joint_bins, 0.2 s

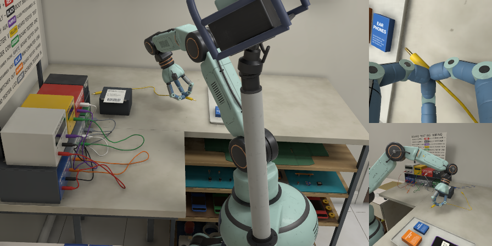R joints 39 27 78 -12 92 -36, 305 -342 915, -54 1 -84, 84 -2 -54, 1, tips 0 -9 129, 8 2 133, -8 2 132. Torso joints 114. Base. Camera -117 1117 1683, 24 -83 -51, -95 -31 6

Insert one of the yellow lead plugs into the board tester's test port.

136 119 127 126 136 118 0 128 128 128 128 128 128 128 128 128 128 128 128 128
